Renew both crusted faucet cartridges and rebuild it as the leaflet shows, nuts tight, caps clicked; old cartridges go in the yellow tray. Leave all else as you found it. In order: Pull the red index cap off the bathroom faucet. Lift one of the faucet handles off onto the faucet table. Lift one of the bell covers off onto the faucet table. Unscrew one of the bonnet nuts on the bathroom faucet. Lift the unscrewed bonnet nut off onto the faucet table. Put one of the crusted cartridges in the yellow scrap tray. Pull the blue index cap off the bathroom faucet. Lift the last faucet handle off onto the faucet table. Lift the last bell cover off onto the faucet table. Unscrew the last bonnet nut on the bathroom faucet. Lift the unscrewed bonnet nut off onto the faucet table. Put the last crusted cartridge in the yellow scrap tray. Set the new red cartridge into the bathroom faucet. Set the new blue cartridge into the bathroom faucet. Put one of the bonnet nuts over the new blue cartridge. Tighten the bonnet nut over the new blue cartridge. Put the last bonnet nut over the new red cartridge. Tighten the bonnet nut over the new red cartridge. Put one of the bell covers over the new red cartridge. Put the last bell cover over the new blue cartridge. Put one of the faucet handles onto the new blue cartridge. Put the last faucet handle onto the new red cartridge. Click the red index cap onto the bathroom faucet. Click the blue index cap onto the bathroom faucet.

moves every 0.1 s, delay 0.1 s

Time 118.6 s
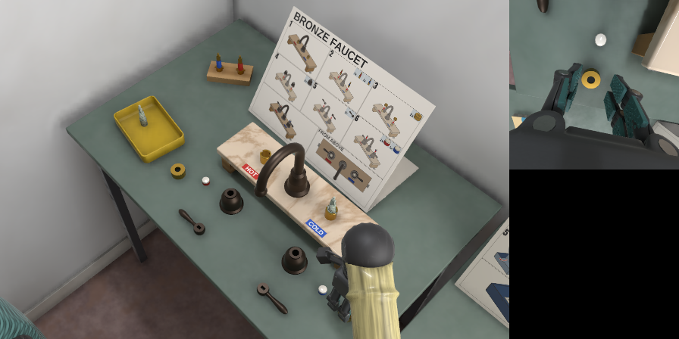C557 R543767352500600500581500559047e541746240

R494466534499531500500
R494470540500537500500
R494472542500539500500
R494473542500539500500
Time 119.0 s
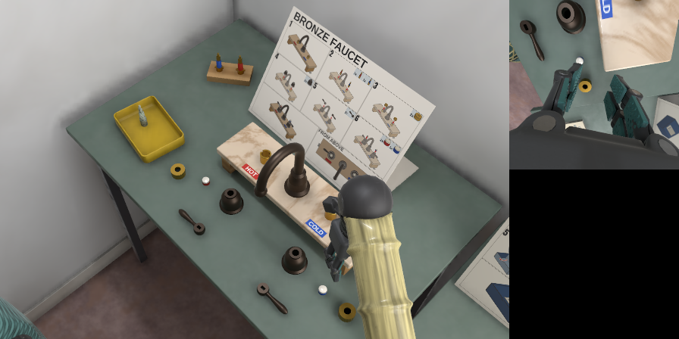C557 R541754365500600499598501521047e547734251

R493474543500540500500
R493477544501541500500
R493483541501539499500
R494490537501535499500
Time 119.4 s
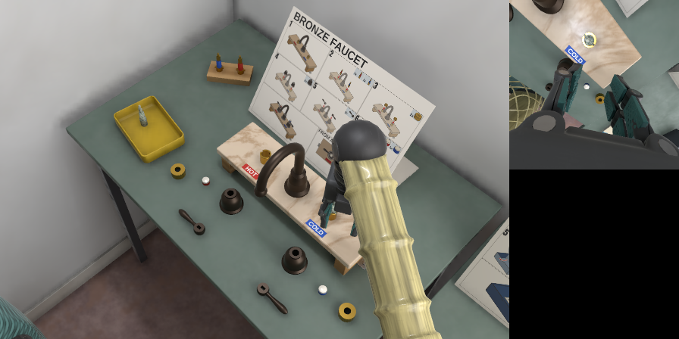C557 R539742384499600499592500461047e552716269

R496505527501526500500
R498520516501516500500
R499531507501507500500
R500535502
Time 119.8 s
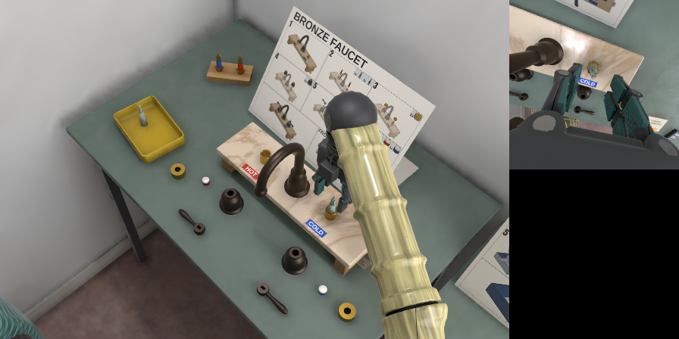C557 R537743396500600499569499428047e552707279

R500528500500500500500
R499518499
R499509499
hold
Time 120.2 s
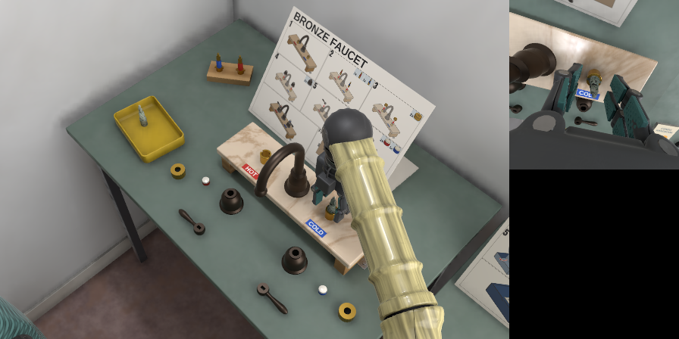C557 R537755397499600499568499427047e552710279

hold
hold
R499500500500500500460
R499500501500500500460
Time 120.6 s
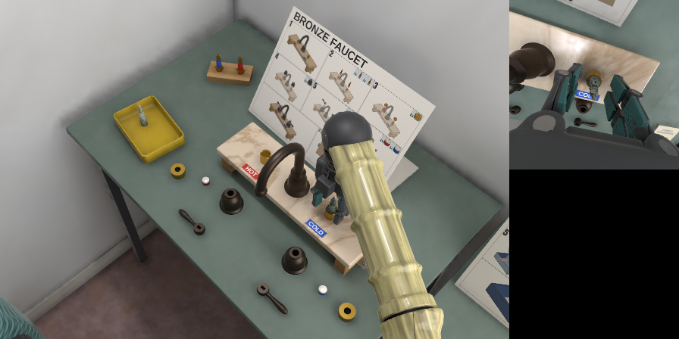C557 R537756397499600499568500427047e552710279

R499501501500500500460
R499501501500500500469
hold
hold
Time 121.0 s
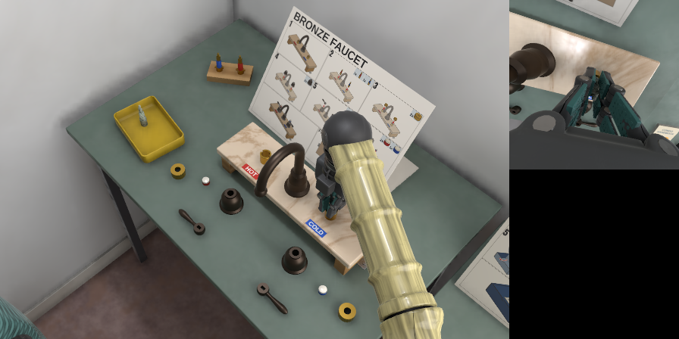C557 R537756397499600499568500427008e552710279

hold
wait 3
R500499500
R500493500
R499485500
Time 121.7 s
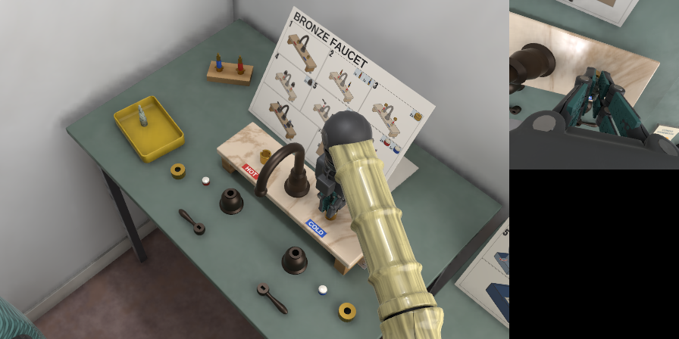C557 R538755397499600499568500427008e552710279

R498474499
R496469498
R489476492
R481489483
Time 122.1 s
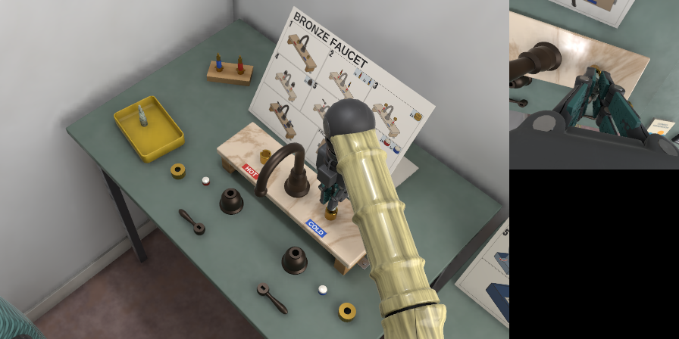C557 R536744396499600499568500427008e552707279

R471498474
R463503468500500500500
R459504466
R458504466
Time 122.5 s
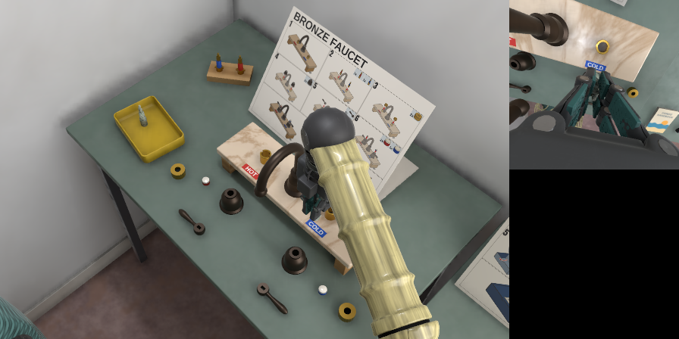C557 R525743387500600500568500427008e552712272

R455504470
R452504476
R449504488
R446504500
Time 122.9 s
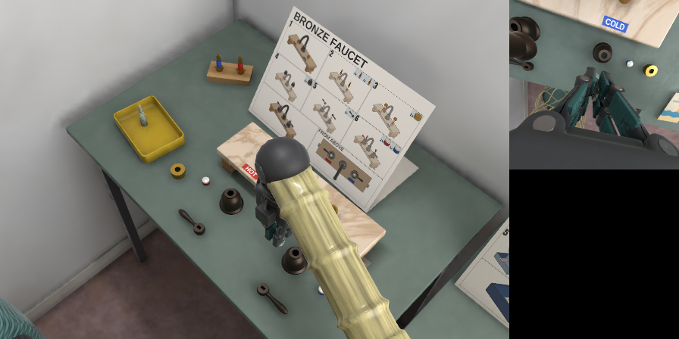C557 R506744374500600500568500427008e551717267

R448504514
R452504525e500460544
R459504535
R465504542
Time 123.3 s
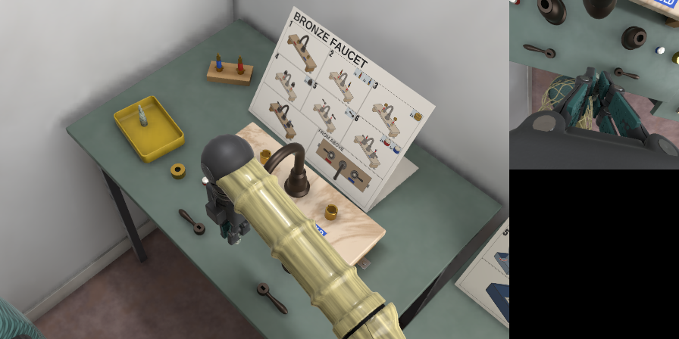C557 R484745378501600499568499427008e552703281

R469503546
R471504548
R472504548e485473555
R472504548e483478555
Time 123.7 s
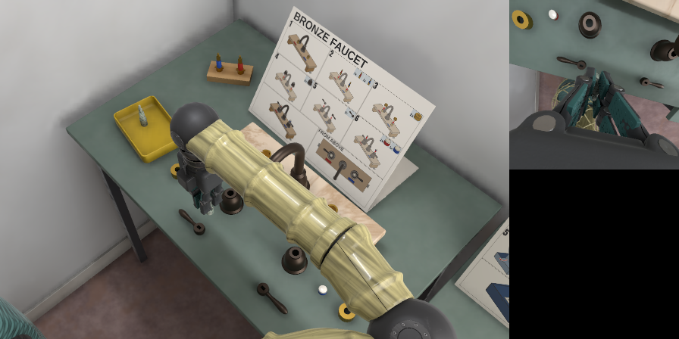C557 R471747397500600498568499427008e547685306

R472504548e480480554
R471504548e478481552
R471504548e476484551
R471504548e474487550
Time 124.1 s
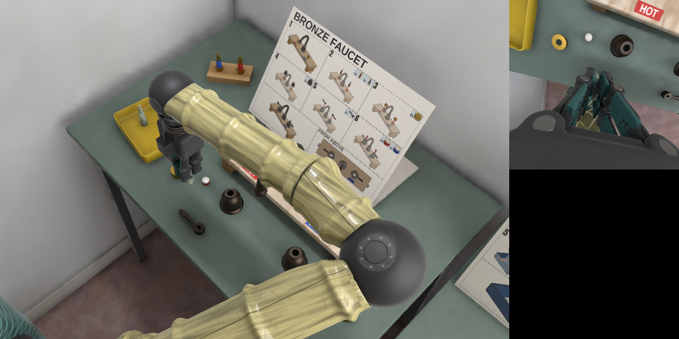C557 R459748418500600498568499427008e539676330

R471504548e473490548
R471504548e472493546
R472504548e471495545
R472504548e470497543
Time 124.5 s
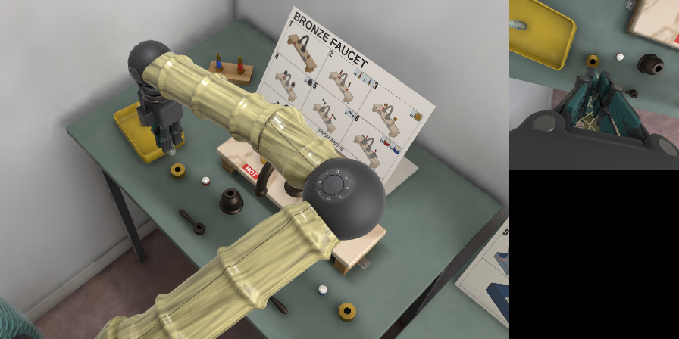C557 R447749438500600498568499427008e527672352

R472504547e469498541
R474505543e470500537
R479506533e477502528
R486507522
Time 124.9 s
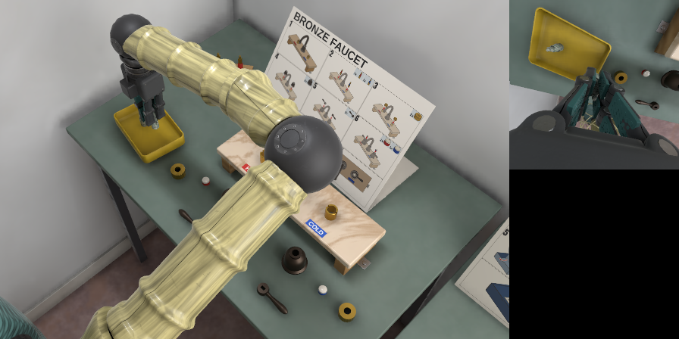C557 R435751460500600498568499427008e511672373

R494505511
R498503504
hold
hold
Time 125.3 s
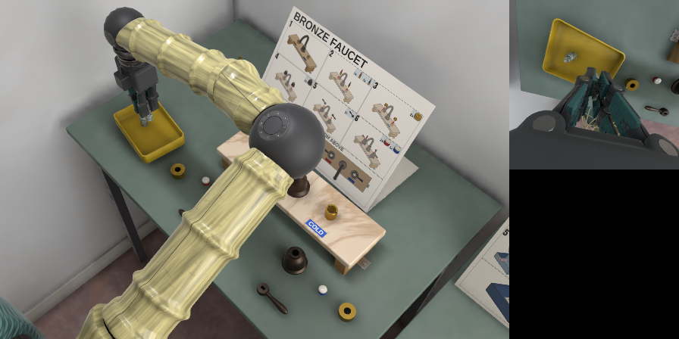C557 R433753464500600499568500427008e510673375

R500511500
R501522500
R501531501e504513504
R501534501501500500500e504516505
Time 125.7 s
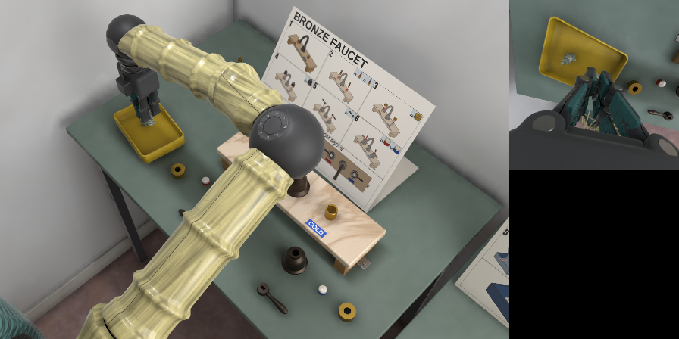C557 R433760464500600499568500427008e510676377

R501533500e503514505
R500528499
R499520499
R499512500
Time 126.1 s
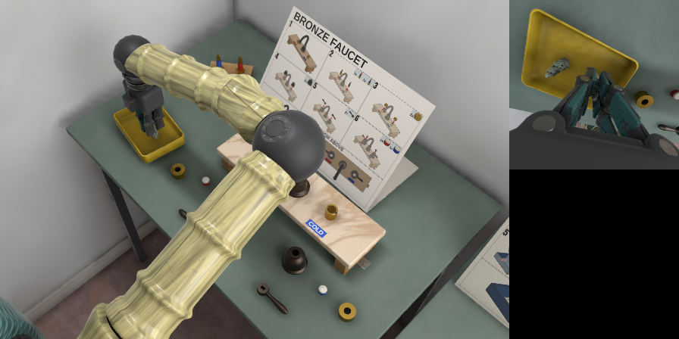C557 R433772464500600500568500427008e511680378

R500505500
hold
hold
R500501500500500500522
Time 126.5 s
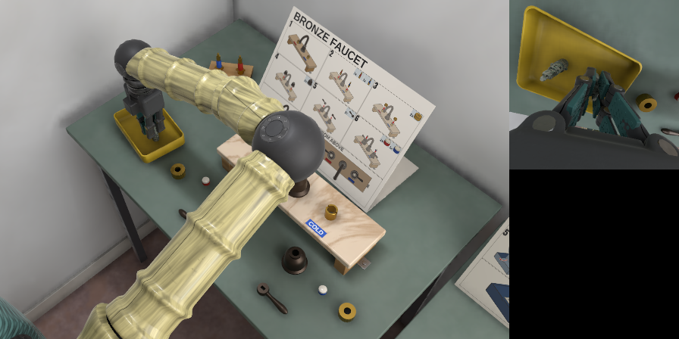C557 R433773464500600500568500427008e511681379

hold
hold
hold
R499500500
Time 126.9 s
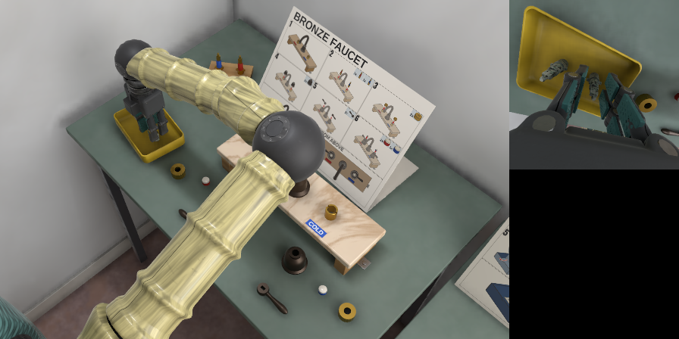C557 R433774464500600500568500427030e511681379

R499492500
R500482500e501493495
R500469500e501488492
R502462501500499500500e500484491
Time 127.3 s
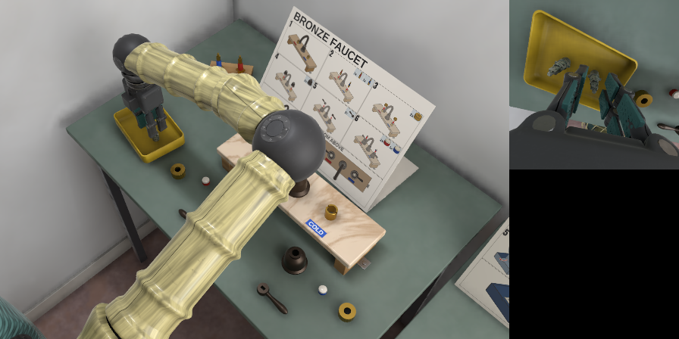C557 R433768464500600500568500427030e511680378

R507468507500497500500e499488494
R514481515499495500500e499496499
R523493526499492500500e499505504
R531500534500489500500e500512507
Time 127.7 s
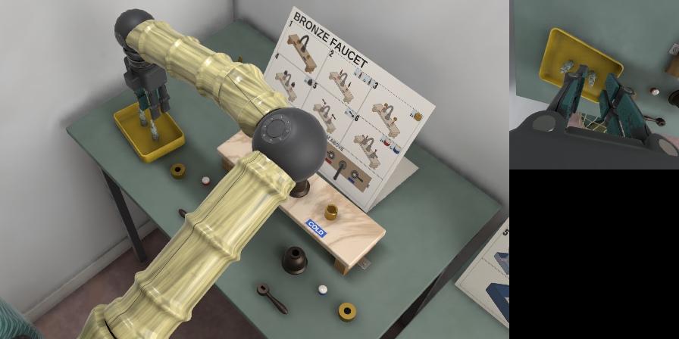C557 R440756471499600500574500432030e511677376

R535502537500488500500e499513508
R536502537500488499500e496512510
R536503538501488499500e495513511
R536503538501487499500e493513513
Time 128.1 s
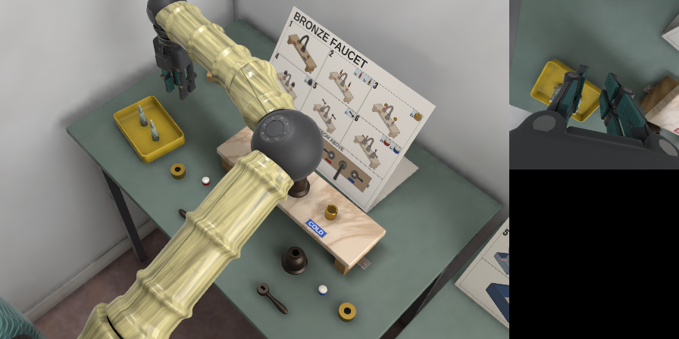C557 R453756485499600499583500445030e510681380

R536502538501487500500e490513516
R536502538501488500500e488513517
R536503538501488499500e485514518
R535503538501488499500e481515521
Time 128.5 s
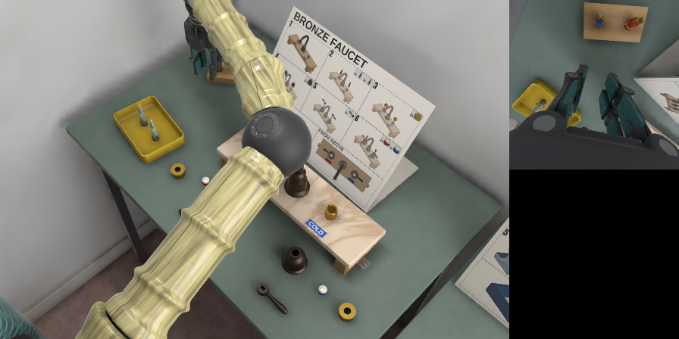C557 R469756501499600499592501462030e506688386

R535502537501488499500e478515523
R532503534501489499500e476515523
R524506526501491499500e480514517
R515509517501494499500
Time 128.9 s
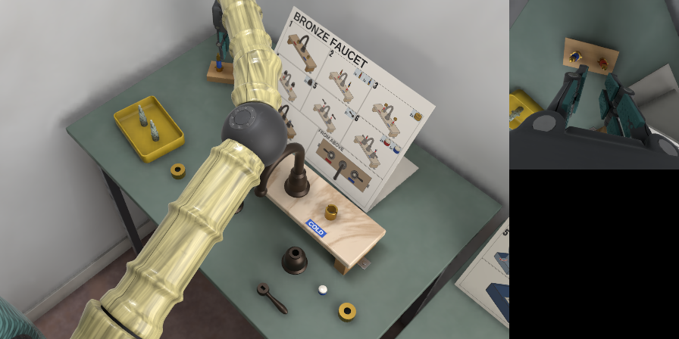C557 R485758517498600499598501479030e495697398

R507506508
hold
hold
hold
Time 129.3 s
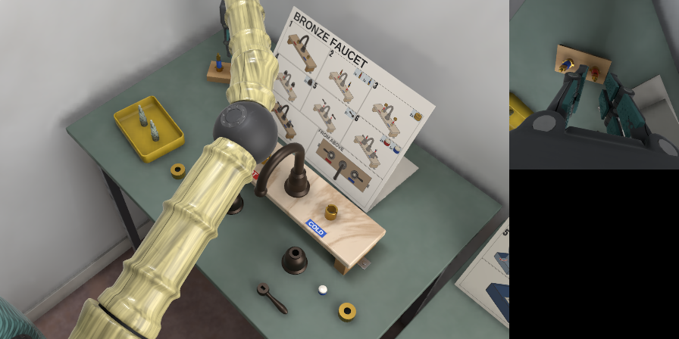C557 R487759519499600499598501482030e493699399

R501510500501500499500
R501520500
R500527500500499499500
R499529500
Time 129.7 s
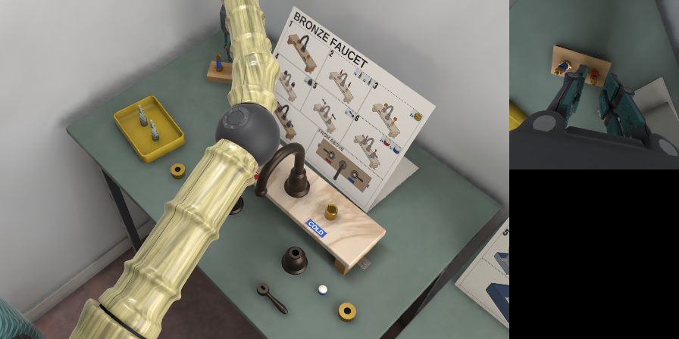C557 R487764519500600500598500482030e494700399

R499524500500500500500
R500515500e502508501
R500507500
hold
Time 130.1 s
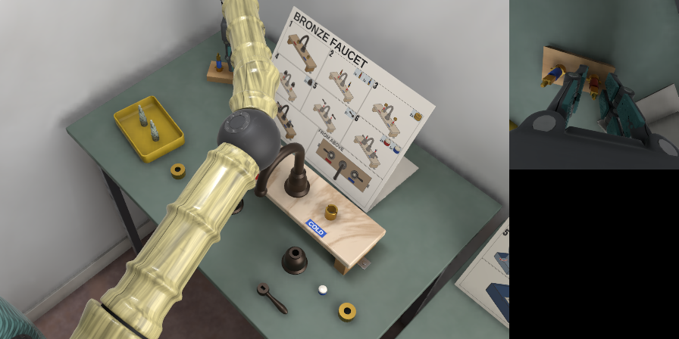C557 R487773519500600500598500482030e494704400

hold
hold
R500501500500500500470
hold
hold
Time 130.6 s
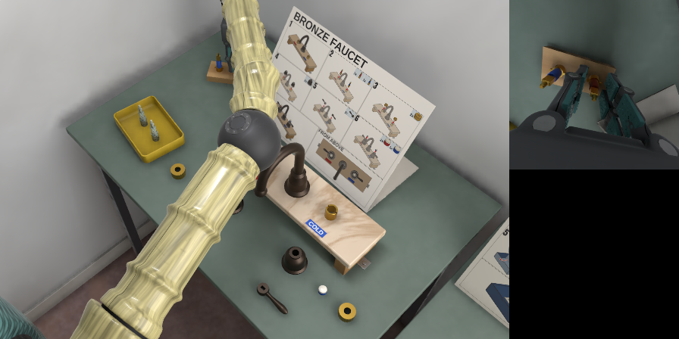C557 R487773519500600500598500482025e494705400

hold
R499499500
R499493500
R499486499
